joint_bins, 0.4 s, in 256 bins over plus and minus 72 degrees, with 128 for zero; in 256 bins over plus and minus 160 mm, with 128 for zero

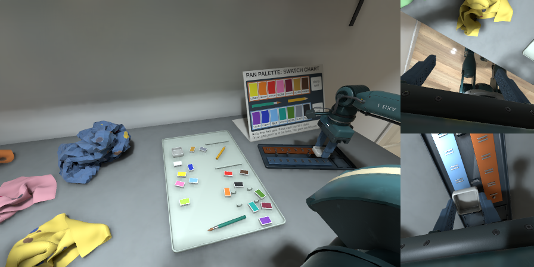R joints 70 99 -82 77 -84 80 -75, 291 -664 62, 0 1 -100, 80 -60 -1, 43. L joints -17 128 50 129 135 -86 60, 283 210 283, 0 0 -100, 0 -100 0, 110. Torso joints 334. Base. Head -30 36. Camera 105 -44 477, 70 -40 -59, -50 -87 0

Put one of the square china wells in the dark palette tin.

127 107 132 72 128 132 86 77 128 128 128 128 128 128 128 255 128 128 128 128 128 128
